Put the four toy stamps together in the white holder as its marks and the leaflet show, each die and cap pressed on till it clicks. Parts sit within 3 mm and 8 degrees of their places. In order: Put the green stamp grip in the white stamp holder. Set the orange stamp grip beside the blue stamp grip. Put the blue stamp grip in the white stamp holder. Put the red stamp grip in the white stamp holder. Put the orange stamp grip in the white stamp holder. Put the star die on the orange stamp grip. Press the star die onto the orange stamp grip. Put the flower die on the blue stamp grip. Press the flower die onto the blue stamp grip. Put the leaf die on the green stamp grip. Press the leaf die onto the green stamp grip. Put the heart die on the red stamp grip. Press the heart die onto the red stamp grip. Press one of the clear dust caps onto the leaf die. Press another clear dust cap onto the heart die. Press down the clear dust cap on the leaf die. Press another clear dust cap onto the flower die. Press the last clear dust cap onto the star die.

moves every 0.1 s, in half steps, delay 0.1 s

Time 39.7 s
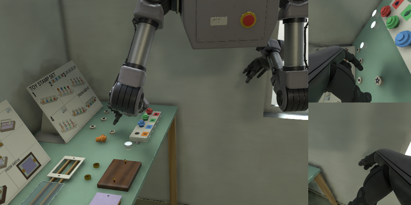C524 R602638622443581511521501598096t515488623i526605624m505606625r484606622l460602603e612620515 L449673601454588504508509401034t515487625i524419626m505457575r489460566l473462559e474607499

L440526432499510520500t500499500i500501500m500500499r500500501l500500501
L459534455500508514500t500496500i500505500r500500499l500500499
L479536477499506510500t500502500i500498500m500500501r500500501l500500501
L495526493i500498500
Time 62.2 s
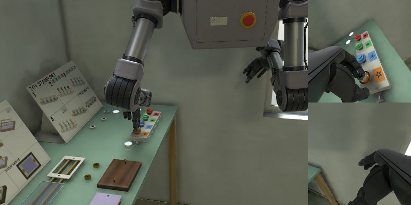C524 R602638622443581511521501598096t515488623i526605624m505606625r484606622l460602603e611620515 L473678587500600500495500400032t515477624i522431625m505430625r489459561l473462556e472598488

L500518496i500499501r500501503
L501520494
Li500497502m500498502
Li500496502m500497502
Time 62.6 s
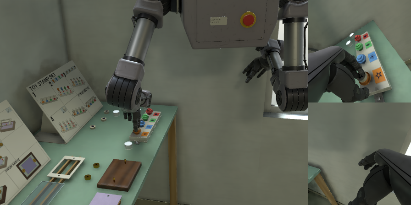C524 R601638622443581511521501598096t515488623i526605624m505606625r484606622l460602603e611620515 L473678588501600502495502400029t515477624i522433624m505432624r489460565l473463559e473599488

Lm500496502
Li500495501m500496502
L499518492t500501500i501492501m500493502
L499508492t500505500i501488501m500489502r500500501l500500501
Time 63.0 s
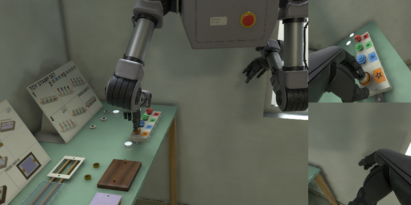C524 R601638622443581511521501598096t515488623i526605624m505606625r484606622l460602603e611620515 L473678588501600503495503400030t515477624i522432625m505432624r489460565l473463559e473599488

L499496494i501486501m500487502
L495488505496498501500t500504500i501488501m500489502
L487482523i500496500m500492501
L471484553i500503500m500502499
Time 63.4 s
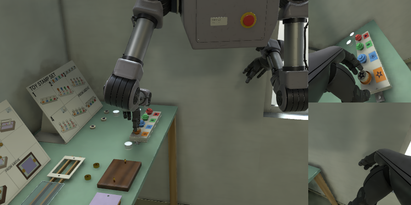C524 R602638622443581511521501598096t515488623i526605624m505606625r484606622l460602603e611620515 L473676588500600501496501400048t515482624i524418626m505419627r489460566l473463559e472598488

L458490577i499506500m500505499
L450494593m500506499
L448498596
L447500598
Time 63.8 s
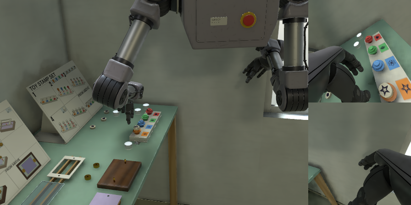C524 R602638622443581511521501598096t515488623i526605624m505606625r484606622l460602603e611620515 L464675604500600500496500400044t515482624i523424626m505423625r489460566l473463560e461602500

L447500598500498500500
L447498600
L447498598500498502500
L445498600
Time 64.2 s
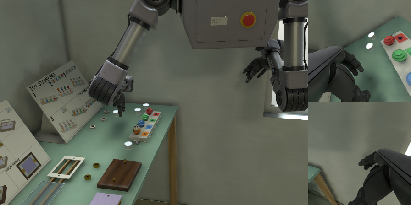C524 R602638622443581511521501598096t515488623i526605624m505606625r484606622l460602603e611620515 L453675624501600500497500400044t515482624i523424626m505424625r489460566l473463560e454607518

L447500598
L448500596502498500500
L447500598
L447500598
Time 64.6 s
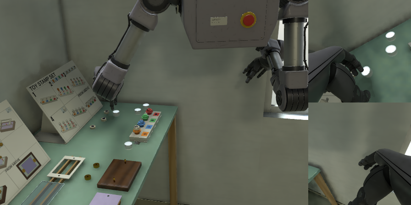C524 R602638622443581511521501598096t515488623i526605624m505606625r484606622l460602603e611620515 L441675644501600500498500400044t515482624i523424626m505424625r489460566l473463560e454611539

L448504594500498502500
L456526579
L466548560
L486554531
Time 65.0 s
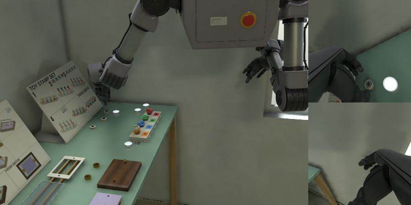C524 R602638622443581511521501598096t515488623i526605624m505606625r484606622l460602603e611620515 L431678662501600499498499400044t515482624i523424626m505424625r489460566l473463560e457610563

L495548509
L500532498
L498518498
hold
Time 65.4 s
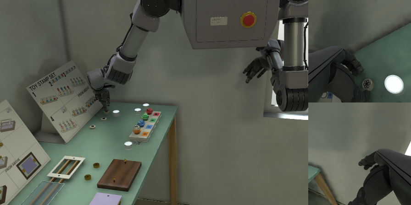C524 R602638622443581511521501598096t515488623i526605624m505606625r484606622l460602603e611620515 L430686665501600500499500400044t515482624i523424626m505424625r489460566l473463560e461609573

L500502500
hold
hold
L500514500t500499500i500503499m500502500
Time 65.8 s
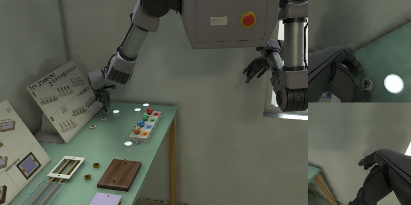C524 R602638622443581511521501598096t515488623i526605624m505606625r484606622l460602603e611620515 L430687665500600500499500400044t515482624i523424626m505424625r489460566l473463560e462609574

L502528498t500496500i499506499m500505500
L502530498
L500522500t500496500i500504500m500505500
L498512500t500496500i500504500m500505500
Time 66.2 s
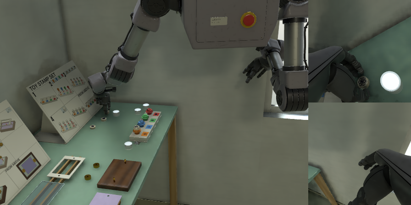C524 R602638622443581511521501598096t515488623i526605624m505606625r484606622l460602603e611620515 L430691665500600500499500400035t515479624i523429625m505429625r489460566l473463560e463608576

L500504500t500496500m500505500
Lt500496500i500504500m500505500
Lt500496500i500504500m500505500
Lt500495500m500505500
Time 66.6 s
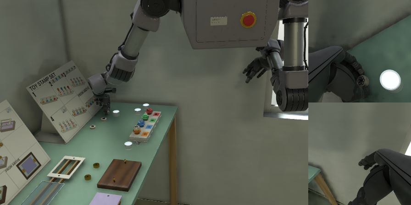C524 R602638622443581511521501598096t515488623i526605624m505606625r484606622l460602603e611620515 L430692665500600500499500400027t515476624i522434625m505435625r489460566l473463560e463608578

Lt500495500i500504500m500505500
Lt500499500i500504500m500501500
L500498500t500497499i500499500m500501499
L500480500t501489497i500502499m500504498r500500499l500500499
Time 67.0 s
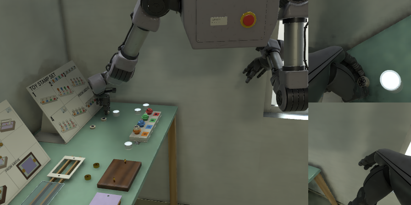C524 R602638622443581511521501598096t515488623i526605624m505606625r484606622l460602603e611620515 L430692665500600500499500400023t515475625i522437625m505438626r489460566l473463560e463608578

L500454498t502482495i500506498m500508497r500500497l500500497
L505428491500504500500t502479494i499510497m500511496
L517418478500508500500r500500497l500500497
L540444455500512500500i499510497r500500497l500500498
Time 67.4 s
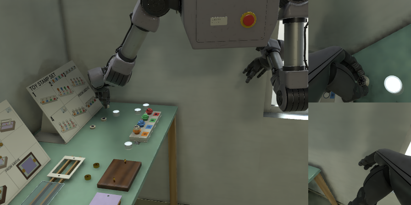C524 R602638622443581511521501598096t515488623i526605624m505606625r484606622l460602603e612620515 L431681664500600500497500400020t515472624i522436625m505439625r489460563l473463557e460610570

L561474431500514500500l500500498
L573496416500516498500r500500497l500500498
L573502414500518498500
L571502418500518498500r500499497l500499498
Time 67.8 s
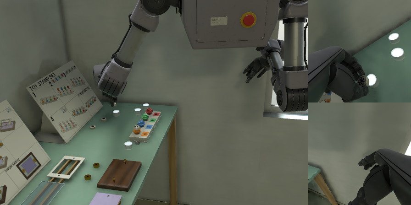C524 R602638622443581511521502598096t515488623i526605624m505606625r484606622l460602603e612620515 L443676650499600500487500401020t515472624i522436625m505439625r489460560l473462554e457612551

L571502418498518498500
L573502414498518498500
L573502414500518498500r500499498l500499499
L573502416500518498500
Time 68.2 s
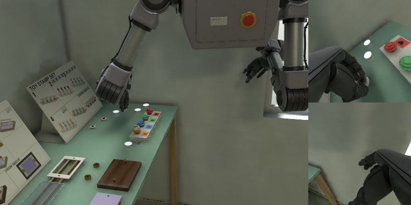C524 R602638622443581511521501598096t515488623i526605624m505606625r484606622l460602603e612620515 L458676633499600500475500403020t515472624i522436625m505439625r488459557l473462552e458612533

L573502416498516498500
L566502422498514498500t501481495r500499499l500499499
L557502431500510500500
L545504447500508500500
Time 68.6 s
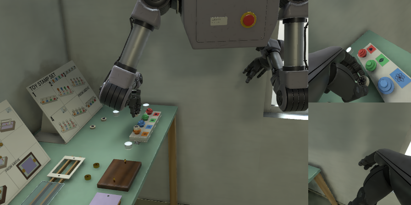C524 R602638622443581511521501598096t515488623i526605624m505606625r484606622l460602603e611620515 L472676616500600500464500407020t515472624i522436625m505439625r488458555l472460551e463611517

L533508464
L516508484
L505508495498502498500
hold
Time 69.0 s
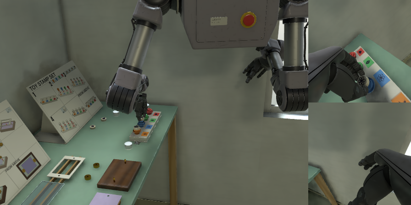C524 R602638622443581511521501598096t515488623i526605624m505606625r484606622l460602603e611620515 L478677610499600500462500408020t515472624i522436625m505439625r488457555l472460551e469611509

hold
hold
hold
L500502502
L498504502
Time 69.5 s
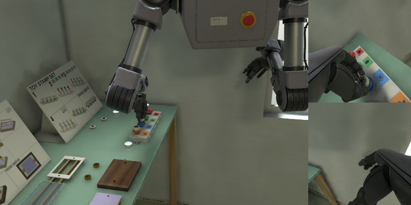C524 R602638622443581511521501598096t515488623i526605624m505606625r484606622l460602603e611620515 L478678610500600500461500408020t515472624i522436625m505439625r488457555l472460551e469611510

L498506502
L498508502
L500508500
L500510500
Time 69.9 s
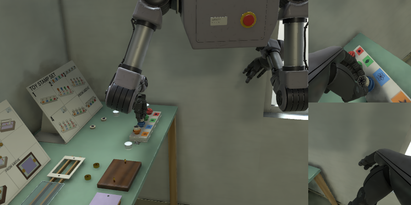C524 R602638622443581511521501598096t515488623i526605624m505606625r484606622l460602603e611620515 L478679610500600500461500408020t515472624i522436625m505439625r488457555l472460551e469611510

L500510500
L500510500
hold
L500506498
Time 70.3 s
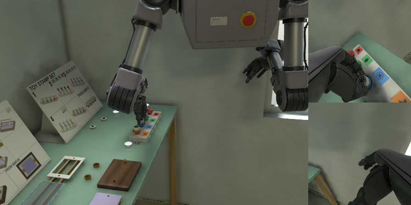C524 R602638622443581511521501598096t515488623i526605624m505606625r484606622l460602603e611620515 L478680610500600500461500408020t515472624i522437625m505439625r488457555l472460551e470612511

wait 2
Lt501490498i500505499m500505498
L500504498500498500500t501500500i500501500m500501500
Lt500501500i500499500m500499500
Li500499500
L500502500t500500499i500499500m500499500
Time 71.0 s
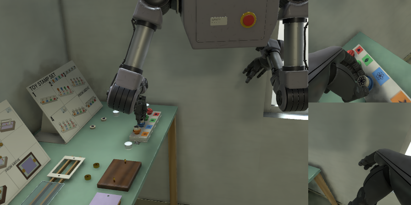C524 R602638622443581511521501598096t515488623i526605624m505606625r484606622l460602603e611620515 L478681610500600500462500408023t515475625i522436625m505438626r488457555l472460551e470612510

L500496502t500501500i500499500m500498500
L500484500t500505500i500495500m500495500r500500501
L500474496t500504500m500493500r500502505l500501504
L496478483t500501500r500502507
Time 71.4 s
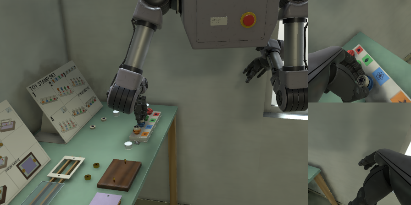C524 R602638622443581511521501598096t515488623i526605624m505606625r484606622l460602603e611620515 L478680610500600500462500407027t515476624i522434625m505435625r488457555l472460551e470612510

L490492470r500502507l500501505
L490502470r500501505l500501504
L493508479t500499500r500500504l500501504
L497510490r500500502
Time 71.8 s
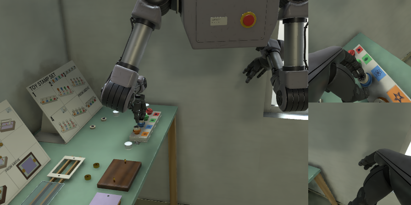C524 R602638622443581511521501598096t515488623i526605624m505606625r484606622l460602603e611620515 L476677606500600500462500407032t515477624i523430625m505430626r489460564l473461557e466608506

L499514496
L499518496
L499520496
L499520494i500498501m500498501
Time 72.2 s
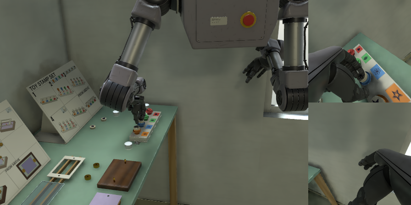C524 R602638622443581511521501598096t515488623i526605624m505606625r484606622l460602603e611620515 L476678605500600501462501408031t515477624i522431625m505431625r489460566l473462559e465607505

hold
hold
Li500496502m500496502
L497516492t500502500i501494502m500494502
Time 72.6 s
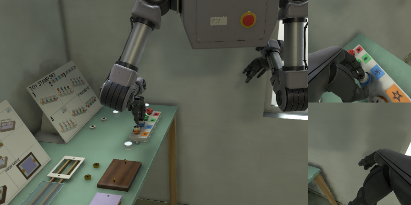C524 R602638622443581511521501598096t515488623i526605624m505606625r484606622l460602603e611620515 L476678605501600502462502408030t515477624i522432625m505432624r489460566l473462559e465607505

L497508492t500505500i501490502m500489502
L497498494t500505500i501488501m500488501
L490490499496496503500t500504500i501489500m500489501
L481482508498490502500
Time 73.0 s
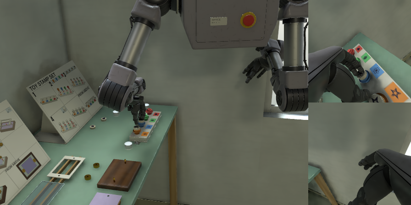C524 R602638622443581511521501598096t515488623i526605624m505606625r484606622l460602603e611620515 L476677604501600500462501407044t515481624i523422626m505422626r489460566l473462559e464607505

L460482515500474502500i500502500m500502500
L443490517500456500500i500505500m500505500
L435498518500442500500m500505499
L435500520500434500500
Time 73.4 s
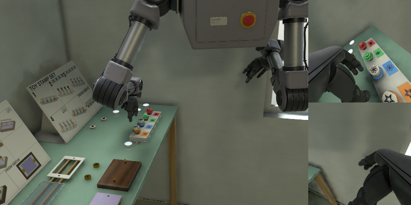C524 R602638622443581511521501598096t515488623i526605624m505606625r484606622l460602603e611620515 L467674607500600500484500401046t515483624i523422626m505422626r489460566l473462559e460604505

L439500521500432502500
L441500521500432502500
L443500519502430502500
L445500517502432502500
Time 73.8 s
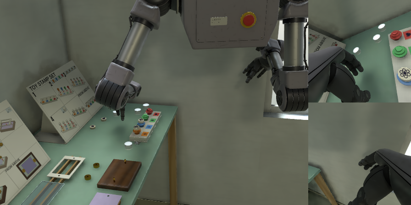C524 R602638622443581511521501598096t515488623i526605624m505606625r484606622l460602603e611620515 L454674611501600499531499405044t515483624i523423626m505424625r489460566l473462559e461607508

L445502517500430502500
L445500519500430502500
L445500519500430502500
L447500518500432502500
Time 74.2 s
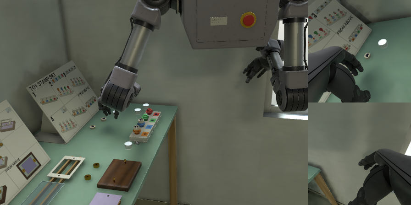C524 R602638622443581511521501598096t515488623i526605624m505606625r484606622l460602603e611620515 L443674615501600500572500431044t515483624i523423626m505424625r489460566l473462559e464611515

L448500516500432502500
L445500517500432502500
L443500519500432502500
L441502521498430500500
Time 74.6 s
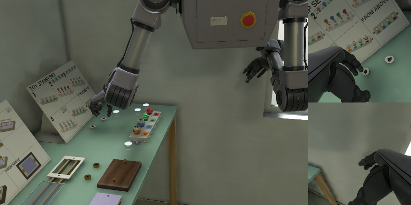C524 R602638622443581511521501598096t515488623i526605624m505606625r484606622l460602603e611620515 L431674618500600501596500472044t515483624i523423626m505424625r489460566l473462559e465615527

L443508519498432500500
L443518519498434502500
L456534513500442502500
L473544509500450500500
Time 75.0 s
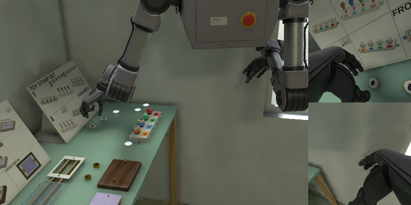C524 R602638622443581511521501598096t515488623i526605624m505606625r484606622l460602603e611620515 L419677621500600500598500519044t515483624i523423626m505424625r489460566l473462559e465617545

L490546503498464500500
L498538502498478502500
L502524500500490502500
L500514500
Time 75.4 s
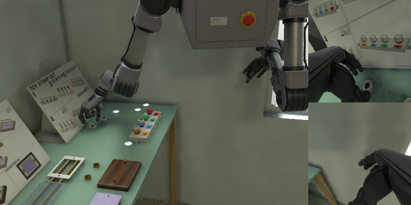C524 R602638622443581511521501598096t515488623i526605624m505606625r484606622l460602603e611620515 L417685622500600500591500540044t515483624i523423626m505424625r489460566l473462559e468617557

hold
hold
hold
hold
L502514498t500499500i500503499m500501500
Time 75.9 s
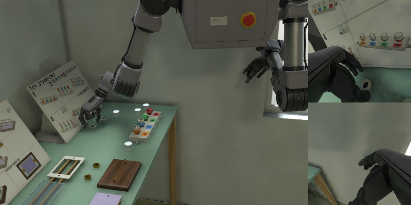C524 R602638622443581511521501598096t515488623i526605624m505606625r484606622l460602603e611620515 L417686622500600500591500541044t515483624i523423626m505424625r489460566l473462559e469617558

L502528498t500496500i499506499m500505500
L502530500
L500522500t500495500i500504500m500505500
L498512500t500496500i500504500m500505500
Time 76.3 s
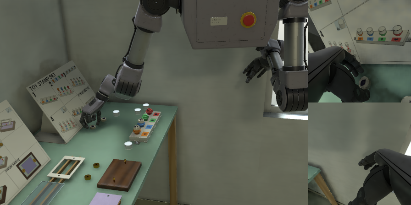C524 R602638622443581511521501598096t515488623i526605624m505606625r484606622l460602603e611620515 L417691622500600500591500541037t515480624i523428625m505428625r489460566l473462559e470617560

Lt500496500m500505500
Lt500495500i500504500m500505500
Lt500495500i500503500m500505500
Lt500494500i500504500m500505500
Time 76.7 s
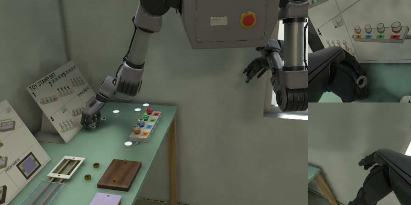C524 R602638622443581511521501598096t515488623i526605624m505606625r484606622l460602603e611620515 L417692622500600500591500541028t515476625i522433625m505433625r489460566l473462559e470617560

Lt500494500i500504500m500505500
Lt501499500m500499500
L500498498t501494498i500501500m500502499
L500478498t502486496i500504499m500506498r500500498l500500499
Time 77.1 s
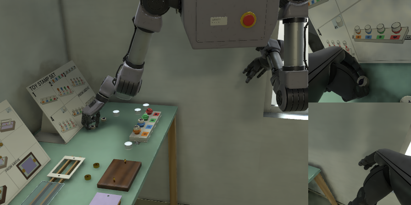C524 R602638622443581511521501598096t515488623i526605624m505606625r484606622l460602603e611620515 L417692622500600500591500541023t514474625i522436625m505437626r489460566l473462559e470617560

L502454500500504500500t502479493i499507497m500510496r500500497l500500497
L502434500500526500500t501479494i499510497m500510496r500500497
L510428501500548500500m500511495r500500497l500500498
L532446500498562500500i499511497r500500497l500500498
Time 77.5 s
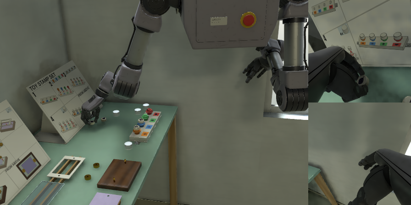C524 R602638622443581511521501598096t515488623i526605624m505606625r484606622l460602603e611620515 L418684622500600500594500534020t515471624i522435625m505437625r489460563l473462557e468617555

L552466503498566500500r500500497l500500498
L564488504500566498500i499510497r500499497l500500498
L564498504500568498500
L560502504500568500500m500510496r500499498l500499498
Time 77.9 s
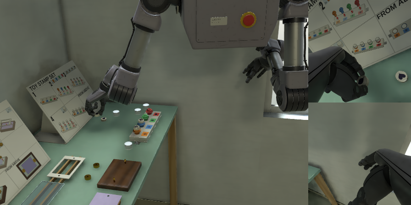C524 R602638622443581511521501598096t515488623i526605624m505606625r484606622l460602603e612620515 L426676623500600500600500490020t514471624i522436625m505437625r489460559l473462554e467617540

L558502503500568500500
L558502503502566498500r500499498l500499498
L556500503502568498500
L556500503500568498500
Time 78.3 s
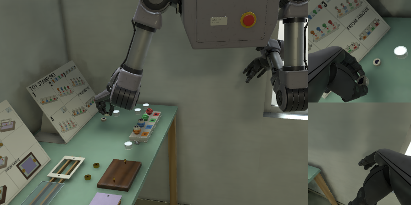C524 R602638622443581511521501598096t515488623i526605624m505606625r484606622l460602603e611620515 L437676623499600499587501450020t514471624i522436625m505437625r488459557l473461552e469617529

L554502505500566498500t503480494r500499499l500499499
L554502505500566498500
L556502503500568498500
L556500505500568498500
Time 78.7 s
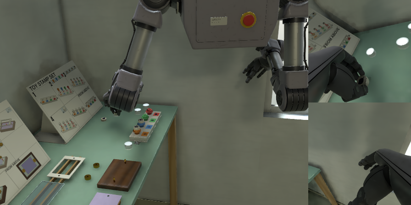C524 R602638622443581511521501598096t515488623i526605624m505606625r484606622l460602603e611620515 L450676624499600499550500413020t515471624i522436625m505437625r488457555l472460551e469616522

L556500505500566498500
L558500505500566498500
L562502504500568498500
L564500504500566498500
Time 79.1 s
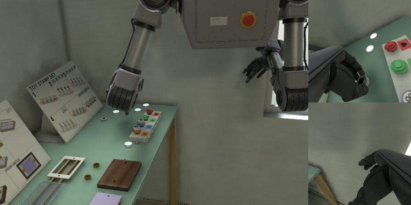C524 R602638622443581511521501598096t515488623i526605624m505606625r484606622l460602603e611620515 L460676625499600500510500400020t515471624i522436625m505437625r488457555l472460551e468615521

L566500504498566498500
L564500506498558498500
L560502505499550496500
L548506504499536496500
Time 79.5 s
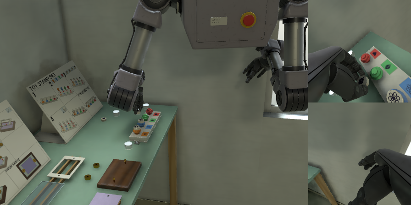C524 R602638622443581511521501598096t515488623i526605624m505606625r484606622l460602603e611620515 L475676626498600500460499408020t515471624i522436625m505437625r488457555l472460551e469616525

L534508502500526498500
L518510502
L506508501
L500504500498500500500t501481494
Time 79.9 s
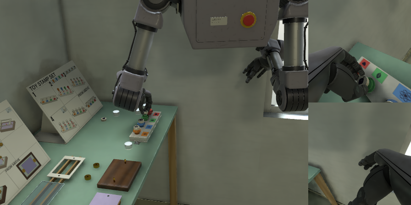C524 R602638622443581511521501598096t515488623i526605624m505606625r484606622l460602603e611620515 L482677627500600501443500418020t515471624i522436625m505437625r488457555l472460551e472618528

hold
hold
hold
L500502500500502500500
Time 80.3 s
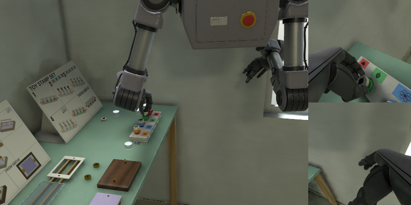C524 R602638622443581511521501598096t515488623i526605624m505606625r484606622l460602603e611620515 L482677627500600500443500418020t514471624i522436625m505437625r488457555l472460551e473618529

L498506502
L498508502500502500500
L498508500
L500508500
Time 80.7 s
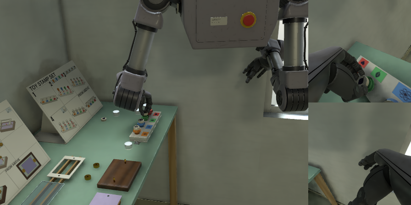C524 R602638622443581511521501598096t515488623i526605624m505606625r484606622l460602603e611620515 L482679627500600500441499419020t514471624i522436625m505437625r488457555l472460551e472618529

L500510500
L502510500
L500508500
L500508498
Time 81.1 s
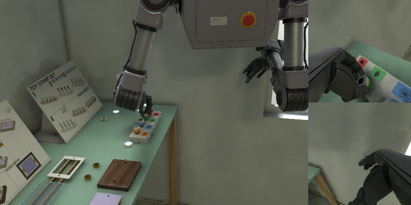C524 R602638622443581511521501598096t515488623i526605624m505606625r484606622l460602603e611620515 L482680627500600500441500419020t514471624i522436625m505437625r488457555l472460551e473619529

L500508498
hold
L500500500500500500500
L500500498
hold
